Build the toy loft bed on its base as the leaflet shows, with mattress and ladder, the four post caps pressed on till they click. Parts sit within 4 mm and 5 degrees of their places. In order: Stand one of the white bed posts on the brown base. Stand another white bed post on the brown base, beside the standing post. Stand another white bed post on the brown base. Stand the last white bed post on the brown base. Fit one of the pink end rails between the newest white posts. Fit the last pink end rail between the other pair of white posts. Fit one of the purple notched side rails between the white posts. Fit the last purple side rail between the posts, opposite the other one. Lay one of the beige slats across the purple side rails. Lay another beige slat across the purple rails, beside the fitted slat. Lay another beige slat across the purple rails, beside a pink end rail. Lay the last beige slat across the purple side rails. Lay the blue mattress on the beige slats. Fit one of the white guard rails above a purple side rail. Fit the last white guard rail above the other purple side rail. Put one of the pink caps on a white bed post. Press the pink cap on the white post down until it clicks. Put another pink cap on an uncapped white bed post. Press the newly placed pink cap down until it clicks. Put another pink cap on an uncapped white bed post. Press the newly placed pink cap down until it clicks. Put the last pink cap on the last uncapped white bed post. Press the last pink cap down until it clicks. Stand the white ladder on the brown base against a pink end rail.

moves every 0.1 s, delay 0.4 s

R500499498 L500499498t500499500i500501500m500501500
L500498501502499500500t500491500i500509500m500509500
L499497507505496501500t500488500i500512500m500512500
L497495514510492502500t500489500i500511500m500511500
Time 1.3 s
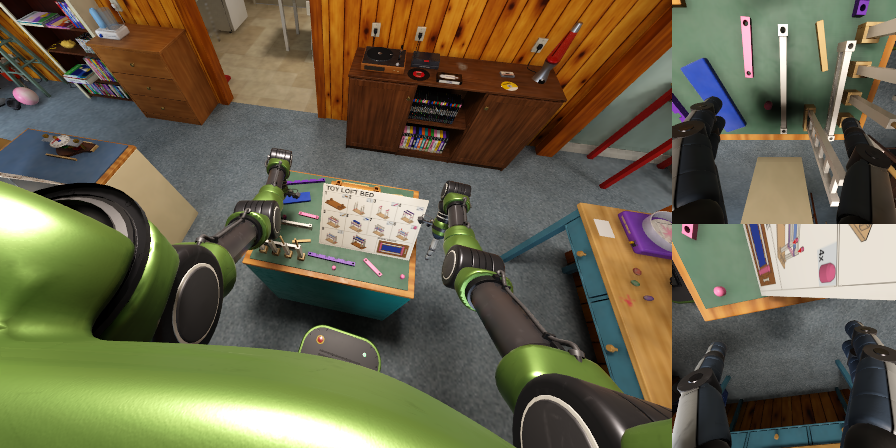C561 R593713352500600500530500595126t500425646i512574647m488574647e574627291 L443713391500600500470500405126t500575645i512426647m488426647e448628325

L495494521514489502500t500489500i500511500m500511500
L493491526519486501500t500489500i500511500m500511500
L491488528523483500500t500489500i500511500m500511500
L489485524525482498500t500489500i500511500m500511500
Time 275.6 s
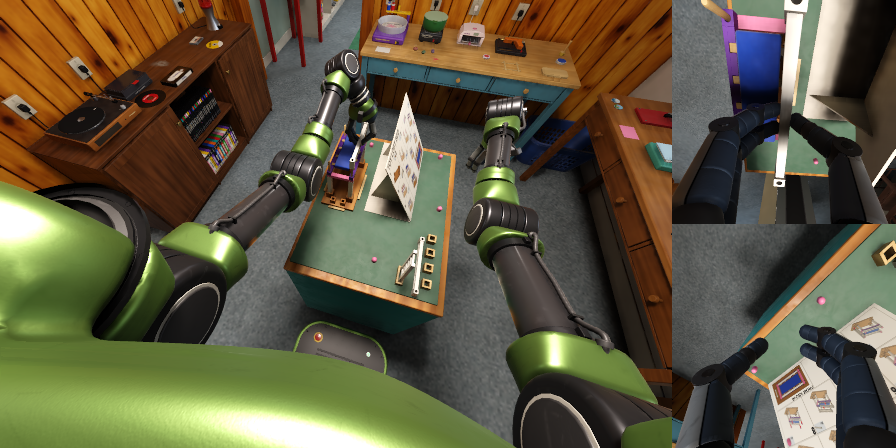C561 R624653398501600498416500446034t500474646i512525647m488525647e581604307 L519643417500600502595501469007t500514645i512489646m488489646e475603340

hold
hold
hold
hold
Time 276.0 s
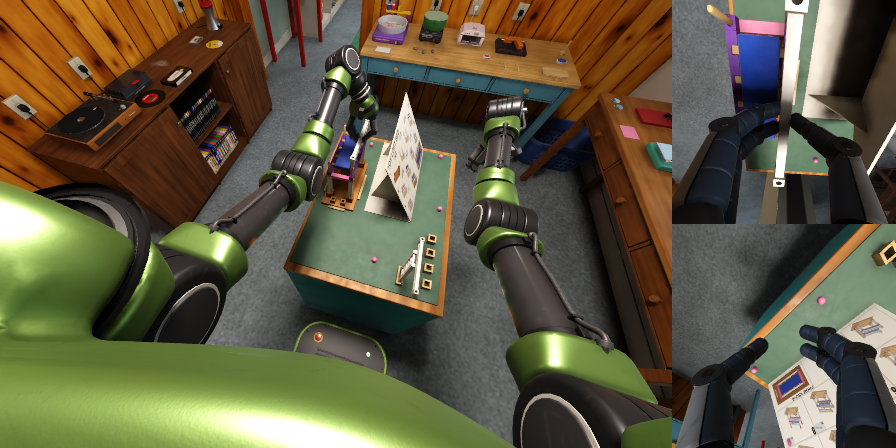C561 R624653398501600498416500446034t500474646i512525647m488525647e581604307 L519640416500600503595501468007t500514645i512489646m488489646e476603340

hold
hold
L499501500500499500500
L499503501500498500500
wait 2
L500500499
hold
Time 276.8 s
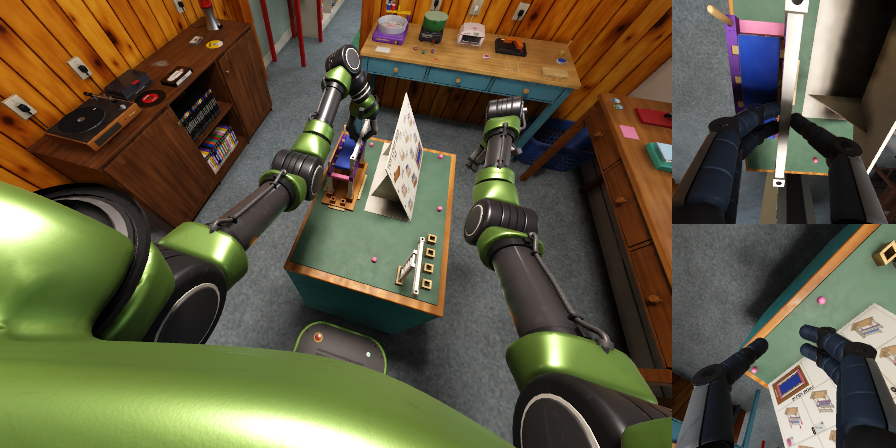C561 R624653398501600498416500446034t500474646i512525647m488525647e581604307 L519640417500600502595501469007t500514645i512489646m488489646e476602340

hold
hold
hold
L499499498
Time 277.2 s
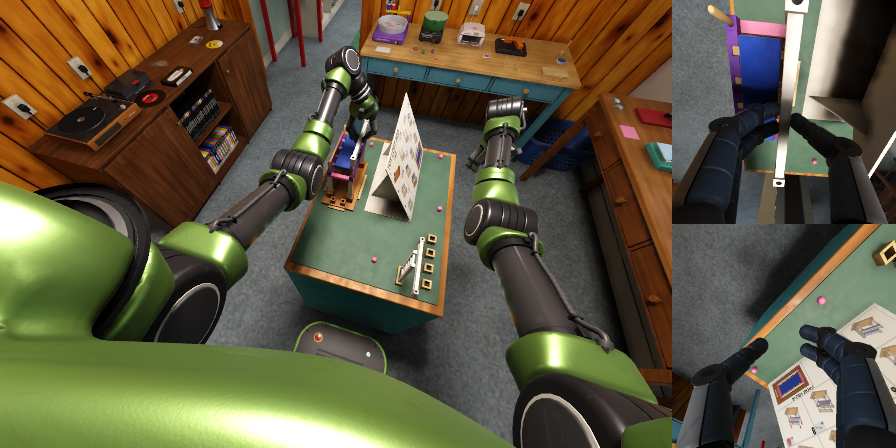C561 R624653398501600498416500446034t500474646i512525647m488525647e581604307 L519641417499600502595501470007t500514645i512489646m488489646e476602340

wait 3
L503498502
L507498506
L511497510
L512497510
L512497510
L510497509
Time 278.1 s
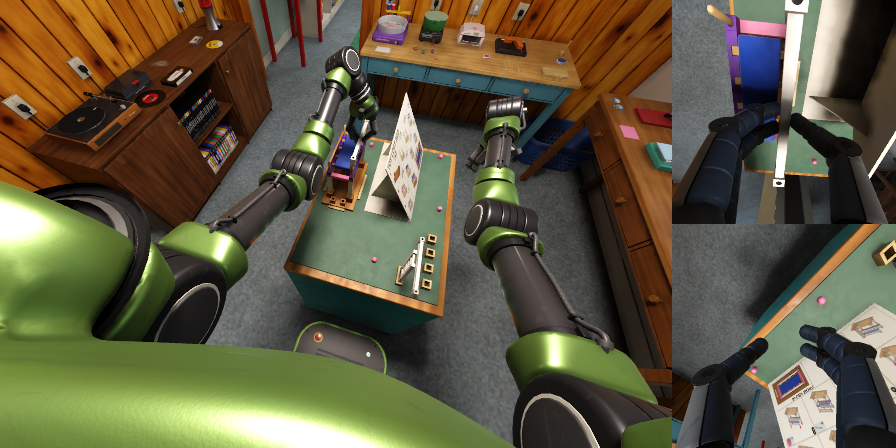C561 R624653398501600498416500446034t500474646i512525647m488525647e581604307 L520641417499600502595501470007t500514645i512489646m488489646e476602340

L506497505
hold
hold
Lt500491497i500508497m500506498
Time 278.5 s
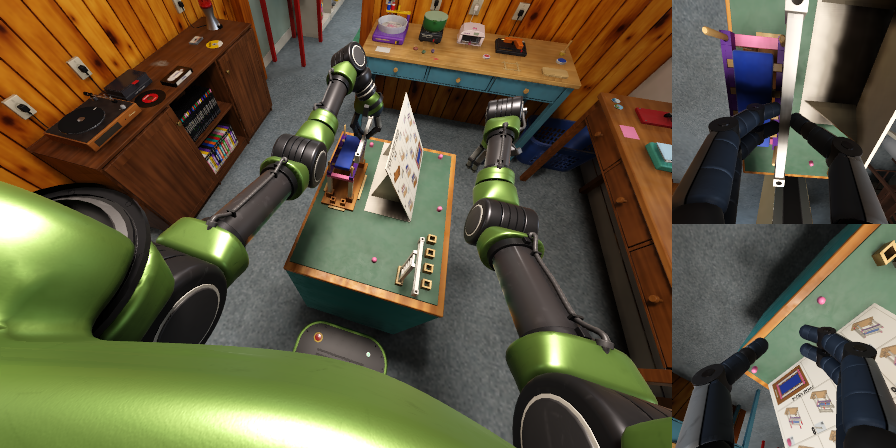C561 R624654398501600498416500446034t500474646i512525647m488525647e581604307 L524640421499600502595501470007t500514645i512489646m488489646e478593343

hold
hold
hold
L499499497
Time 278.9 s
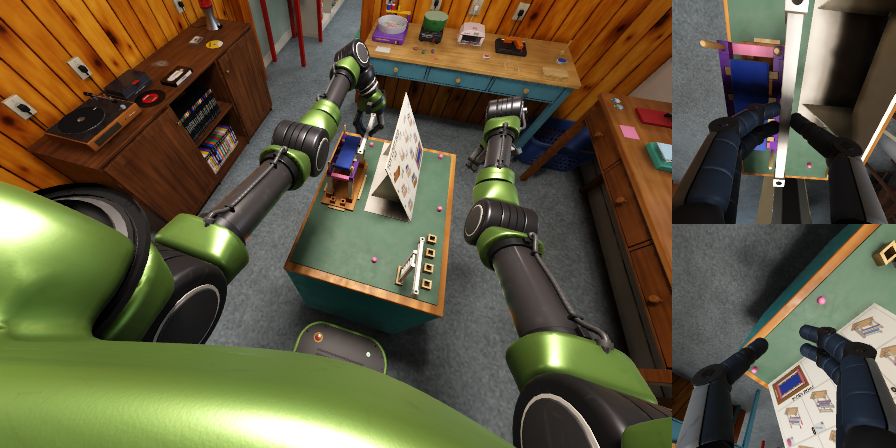C561 R624653398501600498416500446034t500474646i512525647m488525647e580604307 L526640423499600502595501470007t500514645i512489646m488489646e479587345

hold
L499499496
hold
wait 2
L493499492
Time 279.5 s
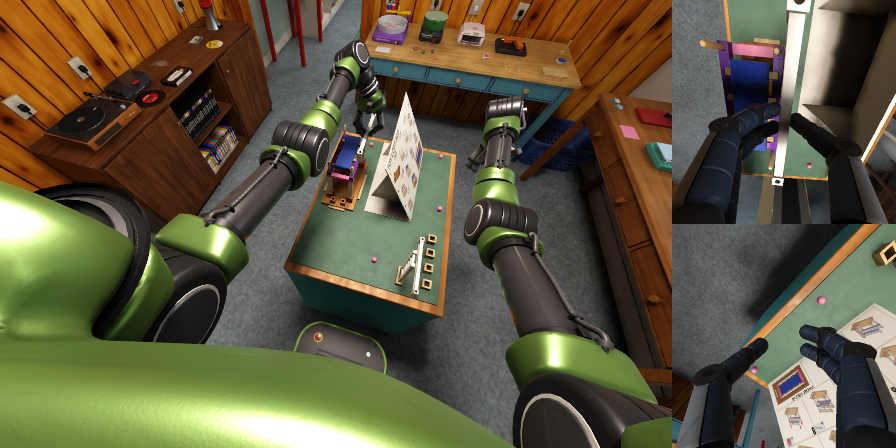C561 R624653398501600498416500446034t500474646i512525647m488525647e581604307 L526640423499600502595501470008t500513645i512489646m488489646e479588345

L488498487500500501500
L484498483500499501500
L484498482
L487502485499499501500
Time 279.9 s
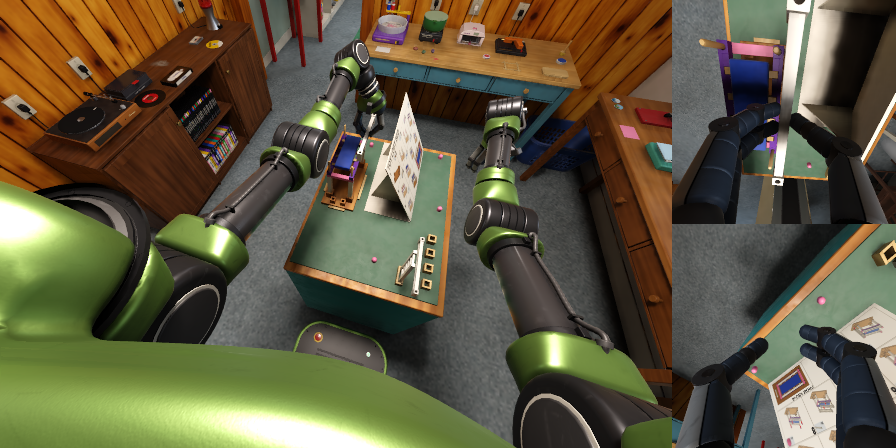C561 R624653398501600498416500446034t500474646i512525647m488525647e581604307 L526640423499600502595501470008t500513645i512489646m488489646e479588345

L491505489
L495505494
hold
hold
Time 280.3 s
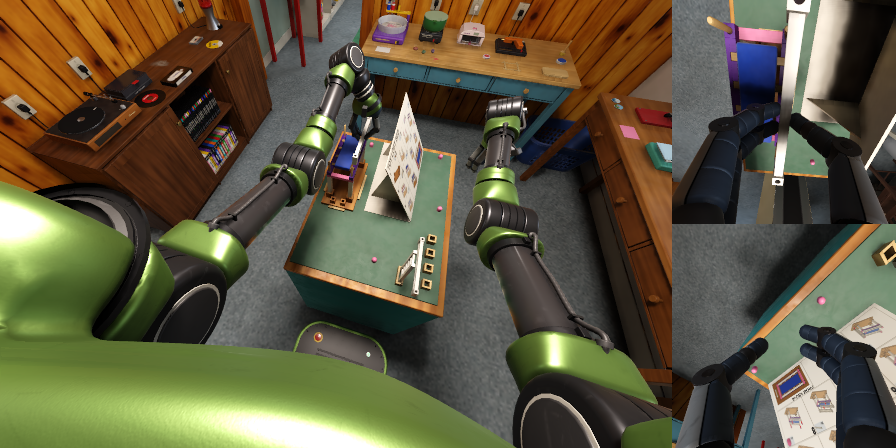C561 R624653398501600498416500446034t500474646i512525647m488525647e581604307 L521640418499600503596502471008t500513645i512489646m488489646e477599341

hold
hold
hold
hold
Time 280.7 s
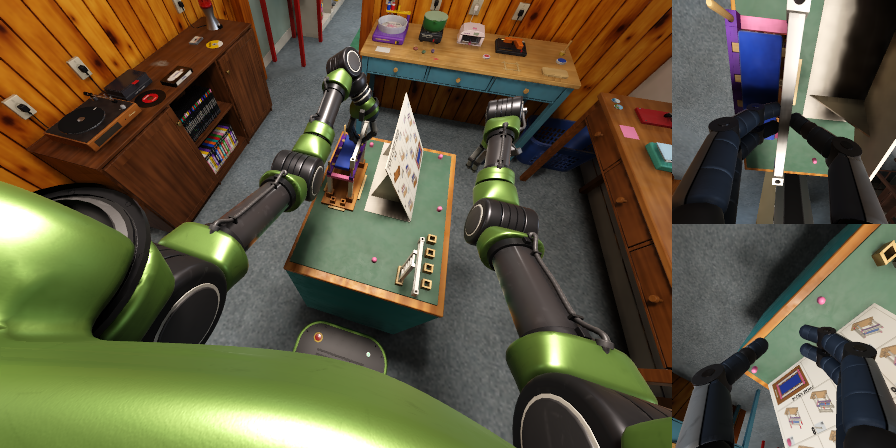C561 R624654398501600498416500446034t500474646i512525647m488525647e581604307 L519642416498600502596502471008t500513645i512489646m488489646e476603340

hold
hold
L500499499
hold
hold
L499499499
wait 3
L500501499
L500503499
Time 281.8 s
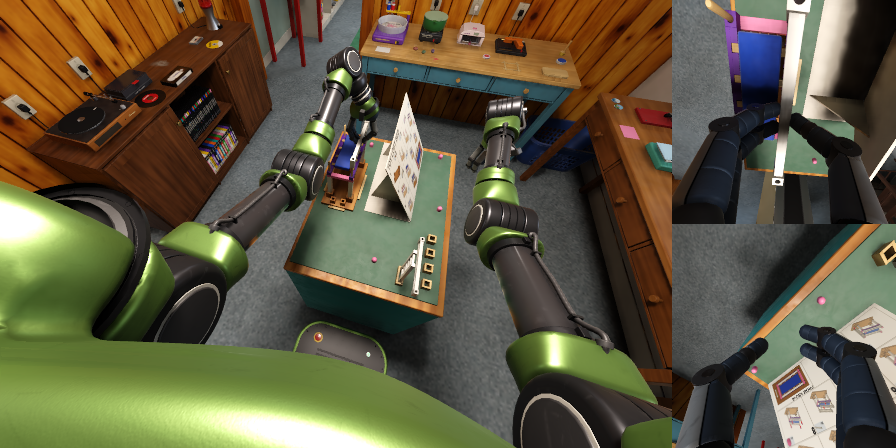C561 R624653398501600498416500446034t500474646i512525647m488525647e581604307 L519642417498600502596503471008t500513645i512489646m488489646e476602340

L500505499
L499506498
hold
hold
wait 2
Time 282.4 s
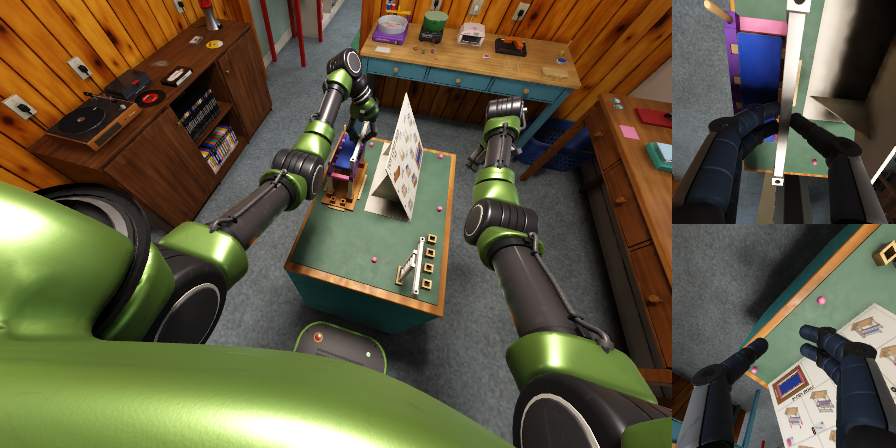C561 R624653398501600498416500446034t500474646i512525647m488525647e581604307 L520643417498600502596502471008t500513645i512489646m488489646e476602340

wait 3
L499506499
L499513499
L499519499
L500520498501500500500
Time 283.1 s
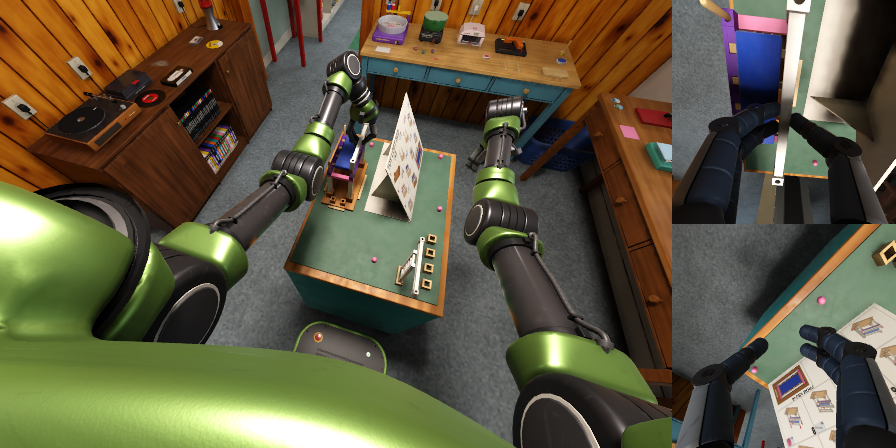C561 R624653398501600498416500446034t500474646i512525647m488525647e581604307 L519644417498600502596503471008t500513645i512489646m488489646e476603340

L500519498
L500516498
hold
L499504498
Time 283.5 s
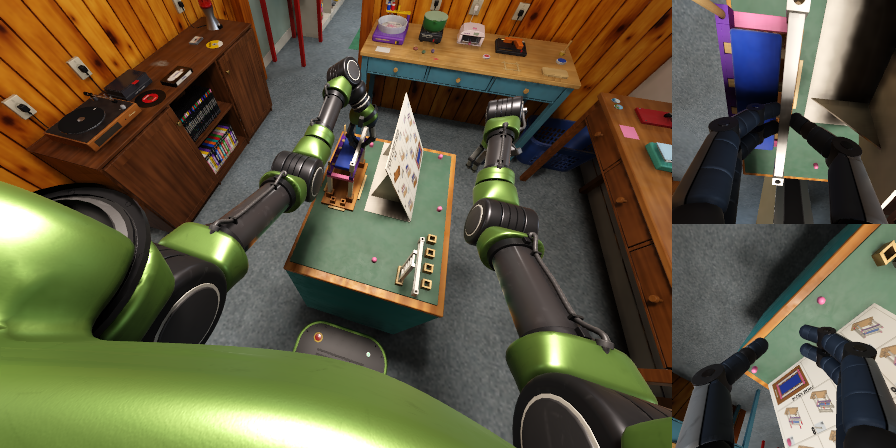C561 R624653398501600498416500446034t500474646i512525647m488525647e581604307 L519648417498600501596502471008t500513645i512489646m488489646e476603340

hold
hold
hold
Lt500493497i500506498m500505498
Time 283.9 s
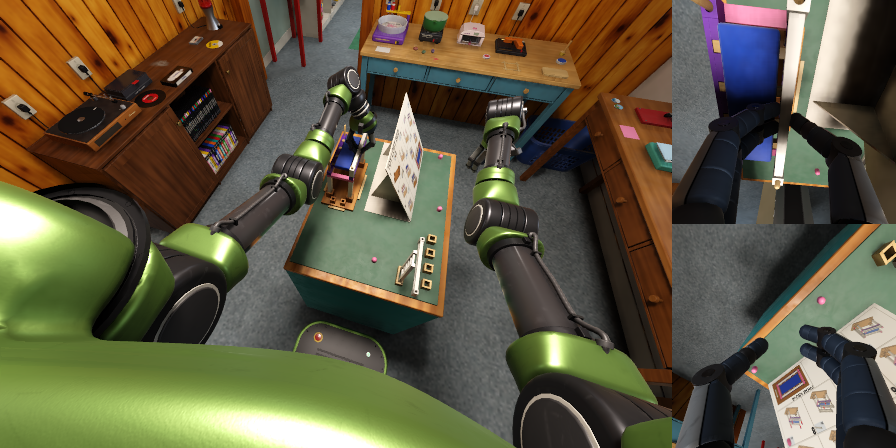C561 R624653398501600498416500446034t500474646i512525647m488525647e581604307 L520654417498600502596503471008t500513645i512489646m488489646e476605339

L499499498t500498499i500502499m500502499
Lt500501500i500499500m500499500
Lt500502500i500498500m500498500
Lt500503500i500497500m500497500
Lt500504500i500496500m500496500
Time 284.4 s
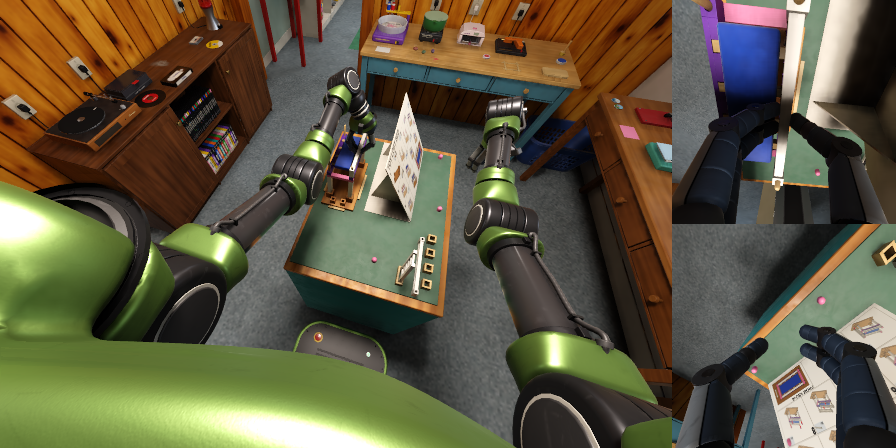C561 R624653398501600498416500446034t500474646i512525647m488525647e581604307 L519654417498600502596503471008t500513645i512489647m488489647e476605339

Li500495500m500495500
hold
Lt500501500
hold
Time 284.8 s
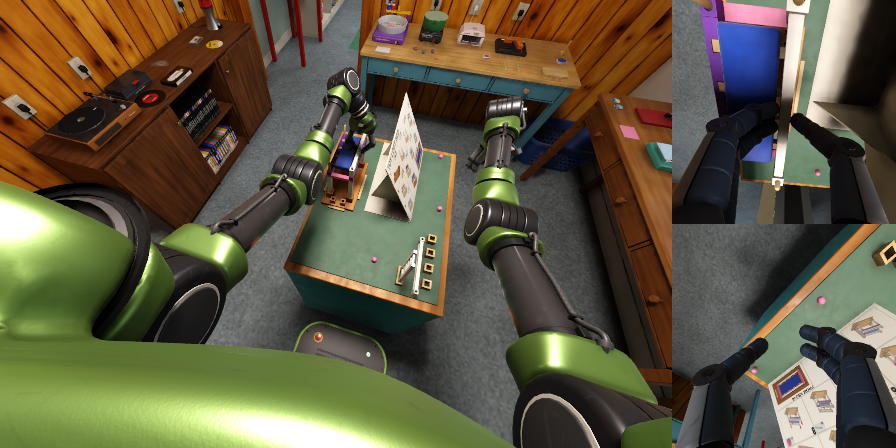C561 R624653398501600498416500446034t500474646i512525647m488525647e581604307 L519654417498600502596503471013t500516646i512486647m488486647e476605339

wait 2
L500488498
L501476497t500504500i500496500m500496500
L506464494499501500500t500505500i500495500m500495500
L513459489498501500500m500496500
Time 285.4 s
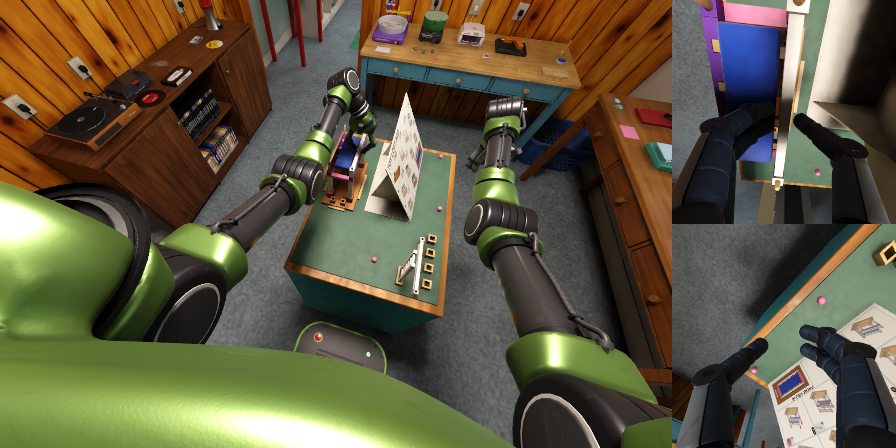C561 R624653398501600498416500446034t500474646i512525647m488525647e581604307 L519654417498600502596503471021t500519646i512482647m488482647e476605339

L524457482495502499500
L533457475493503499500
L541460469491504498500
L544465465491504498500
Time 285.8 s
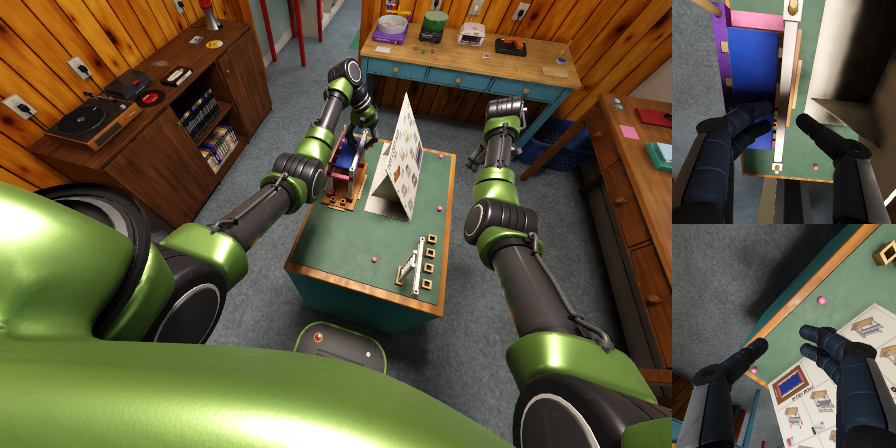C561 R624653398501600498416500446034t500474646i512525647m488525647e581604307 L521646416498600502595503470028t500523646i512478647m488478647e476604339

L546474460491503498500
L545483455493502498500
L543495450495501498500
L540506447496500498500
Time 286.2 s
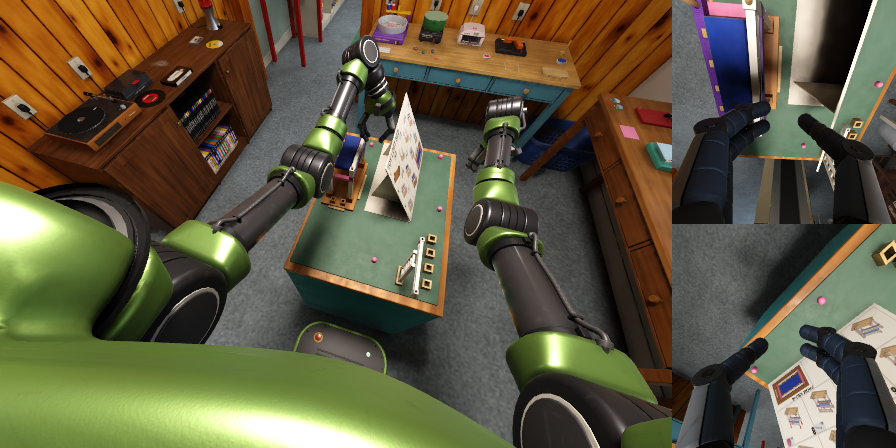C561 R624654398501600498416500446034t500474646i512525647m488525647e581604307 L532632408499600494594499467030t500524646i512477647m488477647e482599340

L536517446498499498500
L532524446
L529530447501498499500
L526533447501498499500
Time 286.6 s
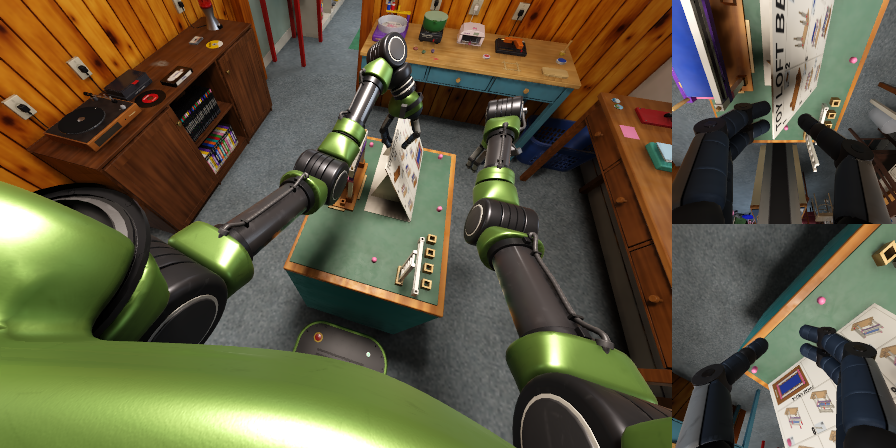C561 R624654398501600498416500446034t500474646i512525647m488525647e580604307 L547627393501599487594494465030t500524646i512477647m488477647e489599336

L524536448502497499500
L522537448502498499500
L519539449503498500500
L517541449504498500500
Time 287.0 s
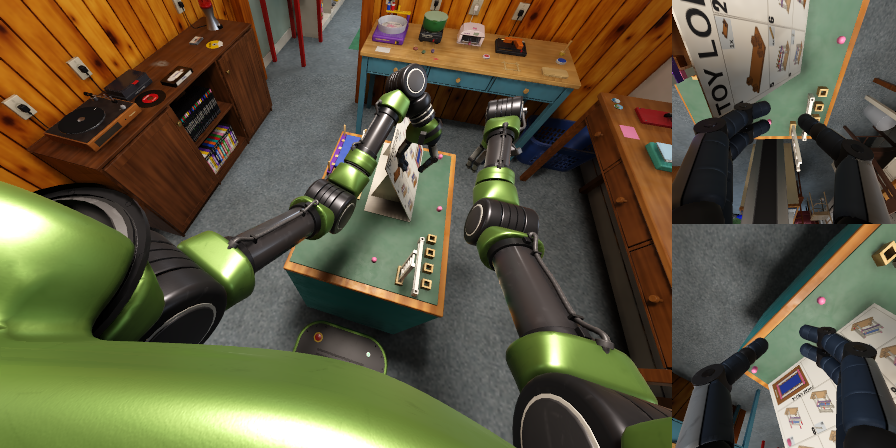C561 R624654398501600498416500446034t500474646i512525647m488525647e580604307 L559636375502599486594493467030t500524646i512477647m488477647e493612325

L514544450504498501500
L512545451505498501500
L510547452505499502500
L509548453505499502500
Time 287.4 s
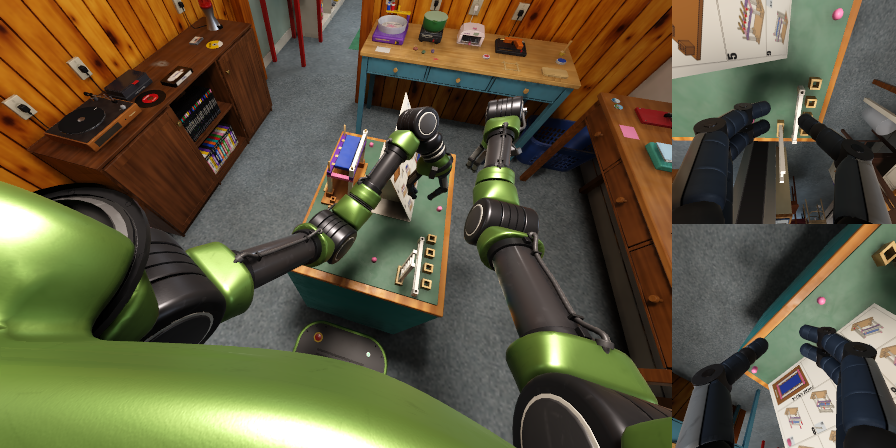C561 R624654398501600498416500446034t500474646i512525647m488525647e580604307 L566649358503599489595494469030t500524646i512477647m488477647e494625312

L507549456505499502500
L506547461505499501500
L504541470
L502533480502499500500
